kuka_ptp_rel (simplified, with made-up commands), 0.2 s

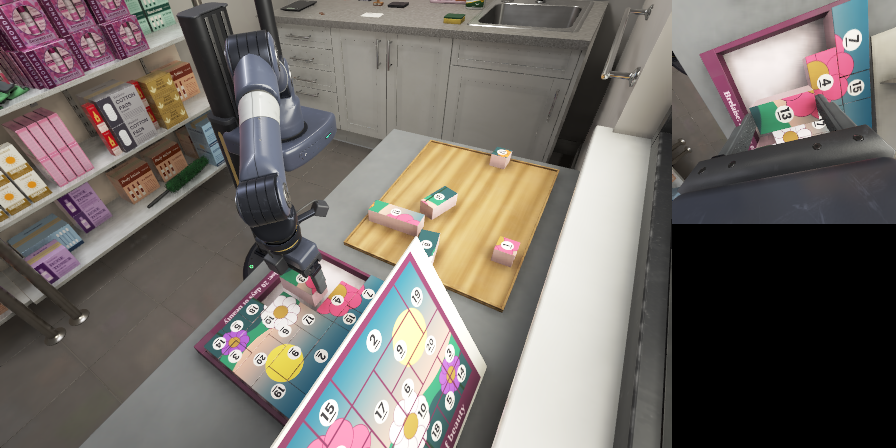R joints 48 68 33 6 84 -136, 496 -453 95, 1 14 -99, 100 -5 0, 86. Torso joints 556. Base. Camera 845 -746 653, -46 56 -69, 83 56 -10

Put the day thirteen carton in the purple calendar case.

PTP_REL {A1 -0.01, A2 1.05, A3 0.08, A4 0.01, A5 -1.12, A6 -0.11}
GRIP(77.0)
